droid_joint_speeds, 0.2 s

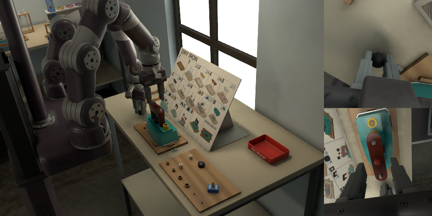R joints -26 10 23 108 0 39 -63, 368 -37 998, 0 0 -100, -100 0 0, 44. L joints -7 23 39 106 0 12 39, 368 152 848, 0 0 -100, 53 -85 0, 24. Torso joints 716. Base. Camera -113 -1151 1664, 36 79 -51, 88 -46 -10

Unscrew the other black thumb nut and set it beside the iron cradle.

[0.00, 0.09, 0.09, 0.00, 0.00, -0.18, 0.00, 0.54, -0.01, 0.15, 0.05, -0.10, 0.00, -0.10, 0.01, 1.00, 0.000, 0.000, 0.000, 0.00]
